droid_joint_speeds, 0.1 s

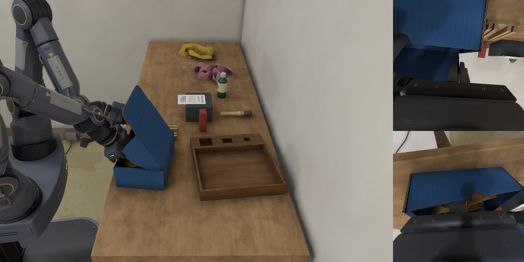R joints -30 19 -5 126 -65 21 87, 436 -74 51, 51 15 -85, 8 97 22, 0. L joints -51 29 -17 133 -139 49 153, 475 26 118, 93 -14 -34, 14 99 -1, 4. Torso joints 389. Base. Camera 483 -943 772, 15 80 -58, 99 -17 2

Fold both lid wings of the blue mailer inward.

[0.06, -0.05, 0.01, 0.02, 0.04, -0.01, -0.09, 1.00, 0.00, 0.00, 0.00, 0.00, 0.00, 0.00, 0.00, 0.94, 0.000, 0.000, 0.000, 0.00]
